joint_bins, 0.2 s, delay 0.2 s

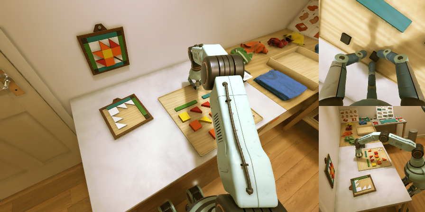R joints 25 55 53 -10 57 -111, 580 -344 28, 0 -24 -97, -4 97 -24, 28, tips 0 -22 146, 19 11 147, -19 11 147. Torso joints 221. Base. Camera 45 177 664, 58 -27 -77, -43 -90 0

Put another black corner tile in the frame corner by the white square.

128 129 127 128 128 128 35 128 132 128 125 127 128 132 126 128 128 128 128 128
